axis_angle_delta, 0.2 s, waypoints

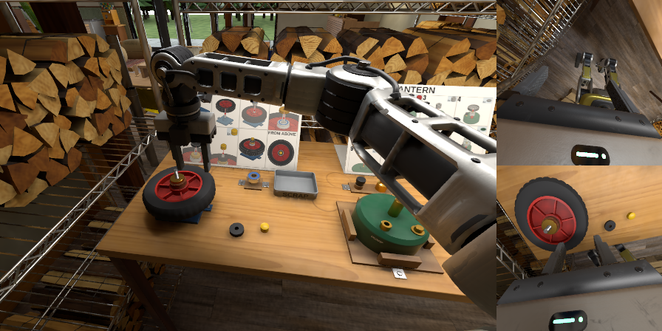R 532 -81 176, -1 0 -100, -52 -85 1, 53. L 257 225 311, 0 0 -100, 0 -100 0, 110. Base. Head -24 37. Camera 120 -35 474, 73 -32 -60, -40 -91 0

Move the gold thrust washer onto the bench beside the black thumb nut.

right position: 5.4 3.9 -2.9; rotation: -0.06 -0.74 0.68 0.9
left position: 0.0 0.0 0.0; rotation: -0.98 0.22 0.02 0.1
base: 0.0 0.0 0.0
